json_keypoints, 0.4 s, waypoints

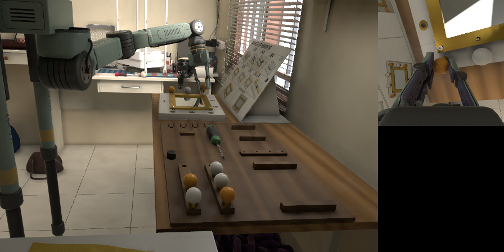R 656 494 69, 19 -27 -94, -94 22 -26, 26. Base. Camera 493 -881 366, 7 94 -33, 100 -6 5
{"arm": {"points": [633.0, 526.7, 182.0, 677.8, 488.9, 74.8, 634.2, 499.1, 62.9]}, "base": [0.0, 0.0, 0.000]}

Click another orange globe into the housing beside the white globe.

{"arm": {"points": [633.2, 526.9, 169.2, 664.8, 491.5, 58.5, 646.0, 495.8, 53.5]}}
